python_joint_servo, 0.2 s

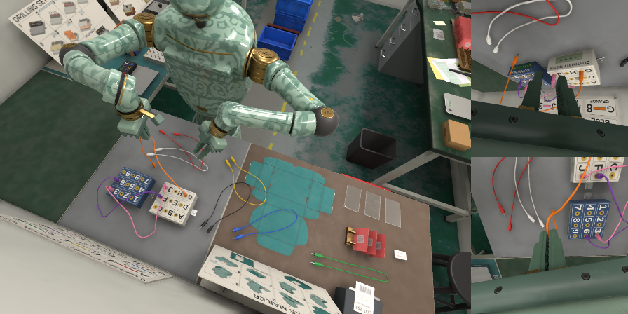R joints 113 12 -78 84 -131 135 101, 495 -25 261, 0 -1 -100, 98 21 0, 2. L joints 111 58 -101 141 -137 68 -146, 439 129 150, 47 -40 -79, 64 76 0, 21. Torso joints 257. Base. Camera 760 351 875, -44 -11 -89, -36 93 6
right.servo_j([1.971, 0.216, -1.353, 1.464, -2.279, 2.363, 1.769])
right.gripper.move(0.002)
left.servo_j([1.934, 1.016, -1.760, 2.469, -2.385, 1.190, -2.552])
left.gripper.move(0.021)
torso.move(0.257)
base.move(0.000, 0.000, 0.000)

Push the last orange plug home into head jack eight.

right.servo_j([1.971, 0.217, -1.353, 1.465, -2.279, 2.362, 1.770])
right.gripper.move(0.000)
left.servo_j([1.889, 0.835, -1.755, 2.451, -2.495, 1.238, -2.432])
